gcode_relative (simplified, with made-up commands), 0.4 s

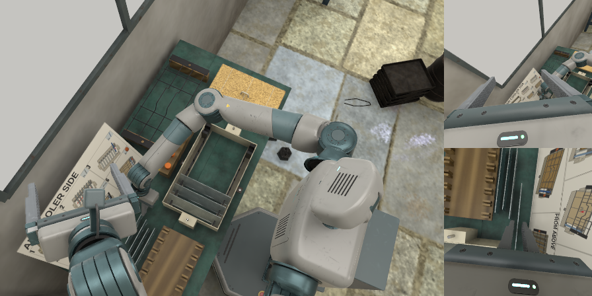R 615 120 88, 0 31 -95, 100 -6 -2, 21. L 576 201 847, 66 -44 -61, -69 -68 -24, 128. Base. Camera 308 267 1460, 8 -36 -93, -92 -39 7

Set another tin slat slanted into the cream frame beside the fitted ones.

T1 G91 G1 X0.5 Y1.1 Z-1.8 A-0.3 B-0.2 C0.8 S21.3
T2 G91 G1 X-0.2 Y-0.4 Z0.1
